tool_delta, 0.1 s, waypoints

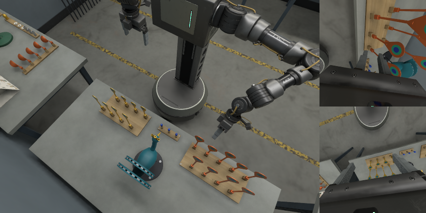R -134 616 667, 0 100 0, 81 0 -59, 110. L 251 882 264, -41 82 -40, -53 -57 -63, 30. Base. Camera 1031, -3 90 44, 100 4 0

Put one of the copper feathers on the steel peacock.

R500500500 L502492515486503535500 B500500499
